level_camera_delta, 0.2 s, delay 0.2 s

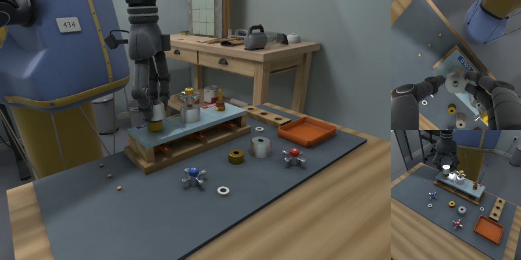R -103 205 568, 0 100 0, 16 0 99, 45, tips 0 -37 176, 15 30 178, -15 30 178. Camera 1165, -1 43 90, 100 3 0

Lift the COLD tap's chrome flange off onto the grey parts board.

R498465478500500500485t500515496i500487497m500488497
